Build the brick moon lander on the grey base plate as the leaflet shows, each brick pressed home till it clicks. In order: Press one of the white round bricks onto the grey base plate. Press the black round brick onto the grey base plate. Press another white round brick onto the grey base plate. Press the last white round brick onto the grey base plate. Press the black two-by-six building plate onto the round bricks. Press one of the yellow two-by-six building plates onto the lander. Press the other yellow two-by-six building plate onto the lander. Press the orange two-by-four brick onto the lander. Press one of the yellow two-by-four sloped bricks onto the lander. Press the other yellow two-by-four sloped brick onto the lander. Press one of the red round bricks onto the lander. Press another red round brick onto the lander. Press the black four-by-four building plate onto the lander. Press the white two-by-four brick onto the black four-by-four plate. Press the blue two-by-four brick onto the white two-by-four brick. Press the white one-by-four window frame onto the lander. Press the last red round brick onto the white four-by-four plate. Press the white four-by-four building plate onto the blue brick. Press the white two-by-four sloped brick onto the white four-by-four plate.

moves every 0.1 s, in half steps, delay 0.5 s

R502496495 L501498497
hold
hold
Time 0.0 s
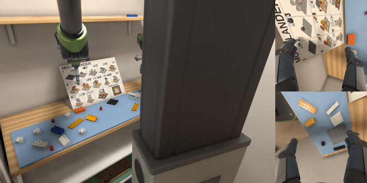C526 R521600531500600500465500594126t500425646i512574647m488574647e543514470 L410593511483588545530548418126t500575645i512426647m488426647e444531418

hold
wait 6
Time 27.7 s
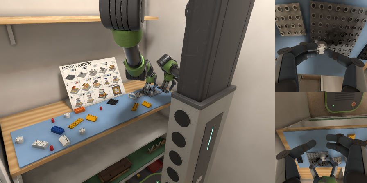C526 R559628524500600500426500433023t500480630i512520630m488519630e596587443 L532645555500600500575500566015t500516628i512483630m488483630e504569460

R453498470503506501500 L439380454500492500500t500502502m500499501
R421500454504508504500 L410372431500488500500t500502501
R382500447512504510500 L382378412500484500500
R355500447516498519500 L369390400500482500500
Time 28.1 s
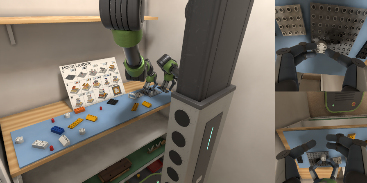C526 R559627524500600500426500433023t500480630i512520630m488519630e596587443 L532642555500600500575500566019t500518628i512482630m488482630e503570459

R338498449519492529500 L361422393498478501500
R332498450518492536500 L359454392497476499500
R332500446513496540500 L359482392497474499500
R333500438505500542500 L359494392498472501500
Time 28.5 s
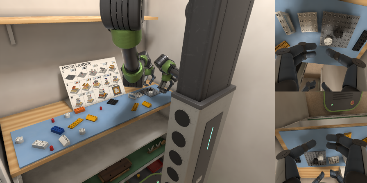C526 R551627520499600502424500435023t500480630i512520630m488519630e600588450 L522623548500600500572500569022t500520629i512481630m488481631e498579448

R334500433497508544500 L361498393498470501500
R336500428489516546500 L360500394498468501500
R340500421481526547500 L360502394498466501500
R346500416472534547500 L360502394498464501500
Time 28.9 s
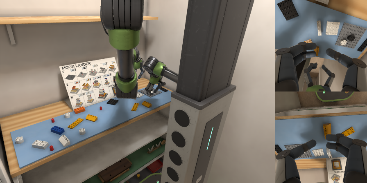C526 R525627512484598512426496432023t500480630i512520630m488519630e598590462 L500611531501600501563499578023t500521629i512481630m488481631e490586434

R352500411461544547500 L360502394498462501500
R361500406452554542500 L360500394498460501500
R372498405443564533500 L360502394498458501500
R385498403436570523500 L361502393498456501500
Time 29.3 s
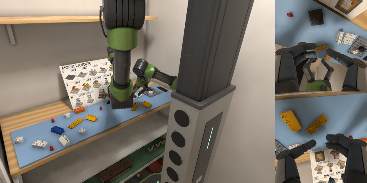C526 R497628502462592513426478437023t500480630i512520630m488519630e586592468 L477610514501600501549499587023t500521629i512481630m488481631e486590420

R396498404430576513500 L360502395499456503500
R408498405429580502500 L360502395499456503500
R419498406433582487500 L360500395499456503500
R429500408437580473500 L360500394498454501500
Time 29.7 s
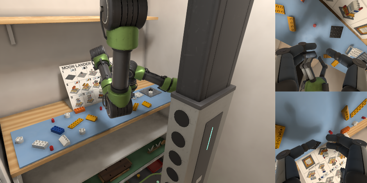C526 R475628489444583508423452459023t500480630i512520630m488519630e577593470 L456610499501600501532499595023t500521629i512481630m488481631e485592412

R440510407445578458500 L360500394498456501500
R450520409454574445500 L361500397498458501500
R459530409467568429500 L374500404498462501500
R464534411478562421500 L389500417499466503500
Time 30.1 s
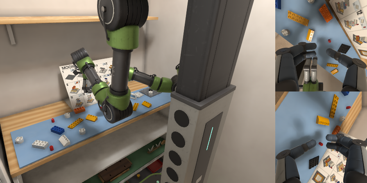C526 R455628471439579504423440520023t500480630i512520630m488519630e558591470 L431610480501600501505499600023t500521629i512481630m488481631e484592406

R454536413487564433500 L419500437499476503500
R438534417492566453500 L448500459499486503500
R443528435496556473500 L476498479
R456518457496540488500 L492498493498496501500
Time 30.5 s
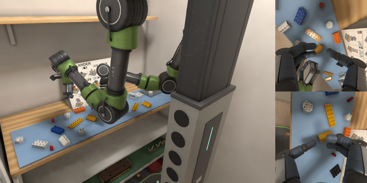C526 R447630458457590501430465562023t500480630i512520630m488519630e544587469 L411611465501600501483500599023t500521629i512481630m488481631e480592406

R478510478498522496500
L503498501
hold
hold
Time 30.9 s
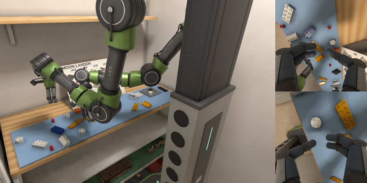C526 R438637442497600501454498589023t500480630i512520630m488519630e516570464 L395611453501600501468500595023t500521629i512481630m488481631e473591406

hold
R503500501
hold
L505496502
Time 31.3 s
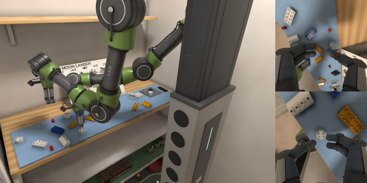C526 R433639438501600500466500594023t500480630i512520630m488519630e512567463 L394611453501600500466500594023t500521629i512481630m488481631e473591407

hold
hold
L504498500
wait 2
R501508502
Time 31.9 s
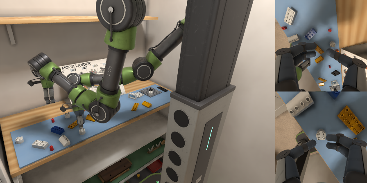C526 R433639438500600500467500594023t500480630i512520630m488519630e512567463 L394611453501600500466500594023t500521629i512481630m488481631e473591407

R502518504
R502528504
R501530502
R501524502
R502518499
hold
